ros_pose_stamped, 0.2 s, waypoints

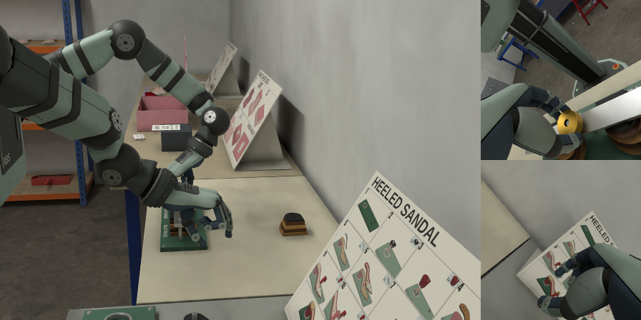R 509 -232 161, 33 -1 -95, 95 0 33, 20, tips 12 17 104, 13 62 105, 5 36 62, -9 34 56. L 453 160 79, 2 -1 -100, 92 40 1, 26, tips 14 -20 104, 20 -59 105, 5 -57 104, -9 -36 47. Base. Camera 451 -1028 553, 12 94 -31, 99 -12 1
right_pose: {position: {x: 0.5094, y: -0.2319, z: 0.1608}, orientation: {x: 0.697, y: 0.698, z: 0.111, w: 0.122}}
right_gripper: {position: 0.0201}
right_thumb: {thumb_x: 0.0125, thumb_y: 0.0166, thumb_z: 0.1044}
right_index: {index_x: 0.0127, index_y: 0.0621, index_z: 0.1052}
right_middle: {middle_x: 0.0054, middle_y: 0.0364, middle_z: 0.0622}
right_ring: {ring_x: -0.0086, ring_y: 0.0341, ring_z: 0.0556}
left_pose: {position: {x: 0.4531, y: 0.1602, z: 0.0785}, orientation: {x: 0.550, y: 0.835, z: 0.001, w: 0.009}}
left_gripper: {position: 0.0255}
left_thumb: {thumb_x: 0.0137, thumb_y: -0.0200, thumb_z: 0.1043}
left_index: {index_x: 0.0197, index_y: -0.0590, index_z: 0.1054}
left_middle: {middle_x: 0.0051, middle_y: -0.0574, middle_z: 0.1044}
left_ring: {ring_x: -0.0085, ring_y: -0.0364, ring_z: 0.0466}
base: {forward: 0.0000, left: 0.0000, turn_left: 0.000}

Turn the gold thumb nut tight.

right_pose: {position: {x: 0.5093, y: -0.2323, z: 0.1609}, orientation: {x: 0.697, y: 0.698, z: 0.112, w: 0.122}}
right_gripper: {position: 0.0198}
right_thumb: {thumb_x: 0.0119, thumb_y: 0.0166, thumb_z: 0.1045}
right_index: {index_x: 0.0125, index_y: 0.0616, index_z: 0.1048}
right_middle: {middle_x: 0.0054, middle_y: 0.0365, middle_z: 0.0623}
right_ring: {ring_x: -0.0086, ring_y: 0.0341, ring_z: 0.0557}
left_pose: {position: {x: 0.4516, y: 0.1594, z: 0.0770}, orientation: {x: 0.711, y: 0.703, z: 0.004, w: 0.005}}
left_gripper: {position: 0.0106}
left_thumb: {thumb_x: 0.0135, thumb_y: -0.0405, thumb_z: 0.0983}
left_index: {index_x: 0.0193, index_y: -0.0495, index_z: 0.1031}
left_middle: {middle_x: 0.0051, middle_y: -0.0511, middle_z: 0.1022}
left_ring: {ring_x: -0.0085, ring_y: -0.0358, ring_z: 0.0470}
base: {forward: 0.0001, left: 0.0002, turn_left: 0.000}
